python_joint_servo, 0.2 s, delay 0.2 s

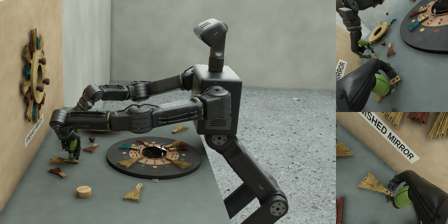R joints 70 12 -65 68 37 -75 46, 645 -33 872, 0 0 -100, 100 8 0, 20, tips 15 29 124, 24 64 125, 6 64 125, -10 40 66, -21 39 60. L joints 84 24 -89 37 125 -83 -90, 597 185 862, 0 0 -100, 16 99 0, 20, tips 15 -30 124, 24 -65 125, 7 -65 125, -10 -40 66, -21 -39 60. Torso joints 365. Base. Camera 357 1741 1580, -8 -95 -31, -100 6 6
right.servo_j([1.216, 0.203, -1.126, 1.195, 0.645, -1.302, 0.805])
right.gripper.move(0.020)
right.move_thumb(0.015, 0.029, 0.124)
right.move_index(0.024, 0.064, 0.125)
right.move_middle(0.006, 0.064, 0.125)
right.move_ring(-0.010, 0.040, 0.066)
right.move_little(-0.021, 0.039, 0.060)
left.servo_j([1.458, 0.423, -1.555, 0.650, 2.176, -1.445, -1.580])
left.gripper.move(0.020)
left.move_thumb(0.015, -0.030, 0.124)
left.move_index(0.024, -0.065, 0.125)
left.move_middle(0.007, -0.065, 0.125)
left.move_ring(-0.010, -0.040, 0.066)
left.move_little(-0.021, -0.039, 0.060)
torso.move(0.365)
base.move(0.000, 0.000, 0.000)

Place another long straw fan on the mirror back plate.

right.move_thumb(0.015, 0.030, 0.124)
right.move_index(0.024, 0.063, 0.125)
right.move_ring(-0.010, 0.040, 0.065)
left.servo_j([1.446, 0.411, -1.550, 0.621, 2.176, -1.451, -1.599])
left.move_thumb(0.015, -0.029, 0.124)
